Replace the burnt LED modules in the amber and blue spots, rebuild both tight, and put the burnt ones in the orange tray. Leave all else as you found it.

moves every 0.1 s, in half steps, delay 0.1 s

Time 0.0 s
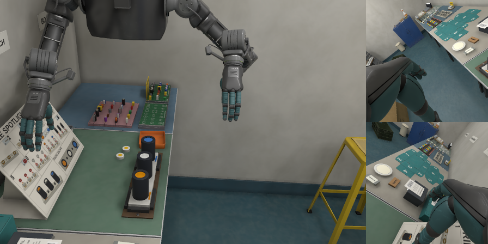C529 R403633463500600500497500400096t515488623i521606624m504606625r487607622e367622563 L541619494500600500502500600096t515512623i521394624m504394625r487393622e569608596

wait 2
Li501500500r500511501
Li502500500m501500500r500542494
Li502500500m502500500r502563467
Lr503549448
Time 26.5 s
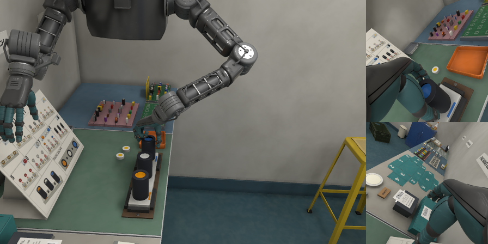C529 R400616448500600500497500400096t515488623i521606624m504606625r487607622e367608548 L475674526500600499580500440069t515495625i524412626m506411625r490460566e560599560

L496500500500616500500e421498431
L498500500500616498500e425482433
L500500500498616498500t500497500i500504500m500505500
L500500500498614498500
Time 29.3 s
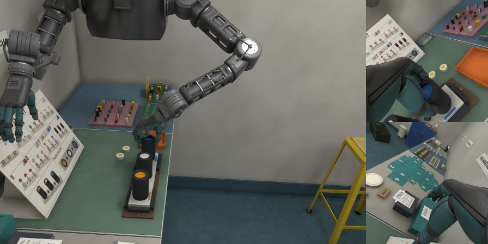C529 R399616449500600500497500400096t515488623i521606624m504606625r487607622e367608548 L475674526500600500599500489049t515486624i524423626m506422626r490458556e569592567

L502498502500418500500e519536577
L502500502500420500500e509546578
L502500502498420498500
L502500502498416498500
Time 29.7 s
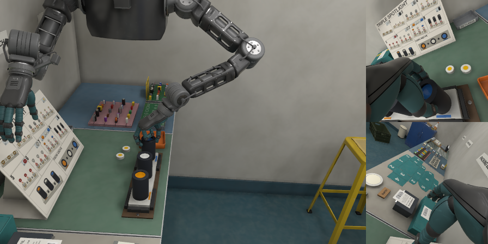C529 R399616448500600500497500400096t515488623i521606624m504606625r487607622e367608548 L475674526499600501588500547049t515486624i524422626m506422626r489457556e571600581

L502500502498412498500
L502498502500406498500
L500498502500398498500
L500500502500392498500
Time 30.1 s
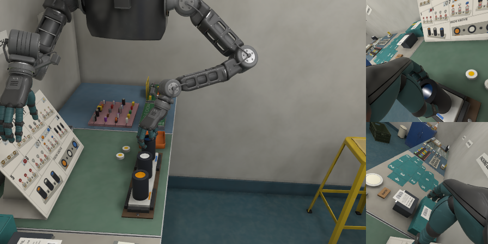C529 R399616448500600500497500400096t515488623i521606624m504606625r487607622e367608548 L475674526499600501542500591049t516486624i525422626m506422626r489457556e563614594

L500498502500392498500
L500498502500402498500
L500498504500418496500
L500498504500448496500e438532508
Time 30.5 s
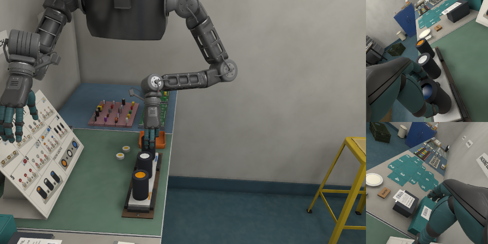C529 R399616448500600500497500400096t515488623i521606624m504606625r487607622e367608548 L475674527498600500471500596049t516486624i524422626m506423626r489457556e543629602

L498498502500478498500
hold
hold
hold
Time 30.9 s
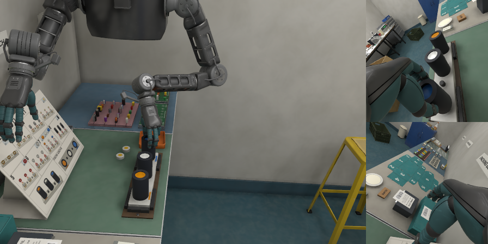C529 R400616448500600500497500400096t515488623i521606624m504606625r487607622e367608548 L475674527499600499455500589049t516486624i524422626m506423626r489457556e540631602

hold
L500498500
L498494500
L498492498
L500490498
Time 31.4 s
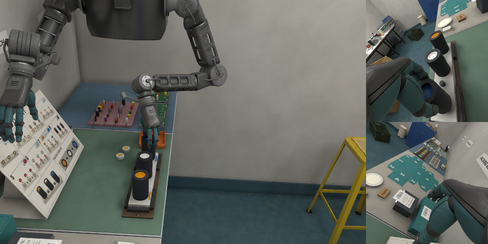C529 R400616448500600500497500400096t515488623i521606624m504606625r487607622e367608548 L475673527500600500456500590049t516486624i524422626m506423626r489457556e539631602

L500490498
L500492500t500482497i498510498
hold
hold
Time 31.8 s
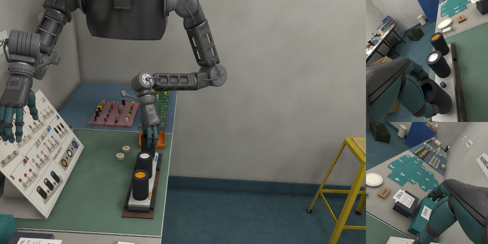C529 R399616448500600500497500400096t515488623i521606624m504606625r487607622e367608548 L475671527500600500456500590049t516487624i524423626m506423626r489457556e539631602

hold
L500498500
L500492500
L500486500
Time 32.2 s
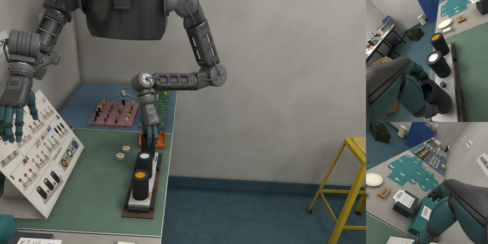C529 R399616448500600500497500400096t515488623i521606624m504606625r487607622e367608548 L475671527500600500456500590049t515487624i524423625m506423626r489457556e539631602

L500476498
L500464498
L500452500
L502444500
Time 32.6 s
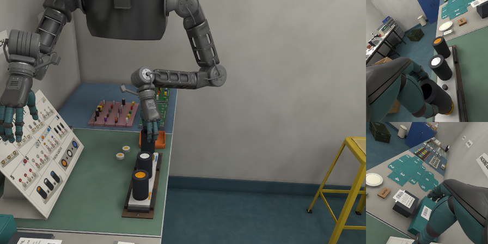C529 R399616448500600500497500400096t515488623i521606624m504606625r487607622e367608548 L475664527500600500456500590049t515487624i524423625m506423626r489457556e539631600

L502442500
L500446500e495500478
L494458500500502500500
L486472499500504500500
